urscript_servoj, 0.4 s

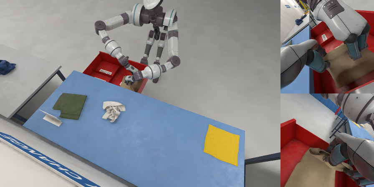R joints -55 142 67 101 111 -36 -38, 690 -12 787, 1 0 -100, 7 100 0, 1, tips 20 52 151, 29 73 154, 5 73 153. L joints 93 23 -59 74 88 -77 -53, 809 -15 785, -1 0 -100, 6 100 0, 0, tips 24 -53 150, 30 -75 155, 5 -72 152. Torso joints 359. Base. Camera 1621 437 2011, -50 -21 -84, -36 93 -2
servoj([-0.9556, 2.4776, 1.1765, 1.7648, 1.9450, -0.6368, -0.6649]) # right
rq_move(252) # right
set_thumb([0.020, 0.052, 0.151]) # right
set_index([0.029, 0.073, 0.154]) # right
set_middle([0.005, 0.073, 0.153]) # right
servoj([1.6252, 0.3933, -1.0254, 1.2934, 1.5378, -1.3362, -0.9252]) # left
rq_move(255) # left
set_thumb([0.024, -0.053, 0.150]) # left
set_index([0.030, -0.075, 0.155]) # left
set_middle([0.005, -0.072, 0.152]) # left
set_torso([0.359])
set_base([0.000, 0.000, 0.0000])

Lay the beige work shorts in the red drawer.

servoj([-0.9714, 2.4297, 1.1589, 1.7608, 1.9466, -0.6572, -0.7214]) # right
rq_move(255) # right
set_thumb([0.024, 0.070, 0.143]) # right
set_index([0.029, 0.058, 0.148]) # right
set_middle([0.006, 0.067, 0.150]) # right
servoj([1.6130, 0.3415, -1.0515, 1.2606, 1.5245, -1.2787, -0.9262]) # left
set_thumb([0.025, -0.070, 0.143]) # left
set_index([0.029, -0.057, 0.148]) # left
set_middle([0.006, -0.068, 0.151]) # left
set_base([0.000, 0.000, 0.0002])
